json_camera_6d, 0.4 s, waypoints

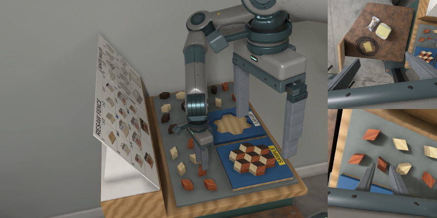R 142 200 1273, 13 82 56, -35 -49 80, 39. L 185 37 632, 13 82 56, -39 -47 79, 128. Base. Camera 955, -13 -82 -56
{"right": {"position": [0.142, 0.200, 1.273], "rotation": [-0.929, 0.299, -0.219, -0.346, -0.490, 0.800], "gripper": 0.039}, "left": {"position": [0.185, 0.037, 0.632], "rotation": [-0.913, 0.318, -0.255, -0.387, -0.475, 0.791], "gripper": 0.128}, "base": [0.000, 0.000, 0.000]}

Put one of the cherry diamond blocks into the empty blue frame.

{"right": {"position": [0.144, 0.216, 1.282], "rotation": [-0.930, 0.296, -0.217, -0.343, -0.490, 0.801], "gripper": 0.039}, "left": {"position": [0.185, 0.037, 0.633], "rotation": [-0.913, 0.319, -0.255, -0.387, -0.475, 0.790], "gripper": 0.128}, "base": [0.000, 0.000, 0.000]}
